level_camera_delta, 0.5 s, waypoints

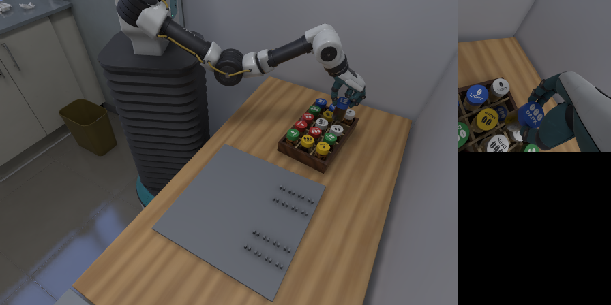R 375 584 786, -1 100 0, 100 1 -3, 35, tips 15 21 124, 24 71 125, 6 72 125, -10 42 56, -22 42 51. Base. Camera 757, 0 72 69, 100 0 0

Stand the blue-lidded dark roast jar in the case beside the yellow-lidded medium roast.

R531507513500492499486t501511498i499495499m500495499r500499501l500500500 B500500500
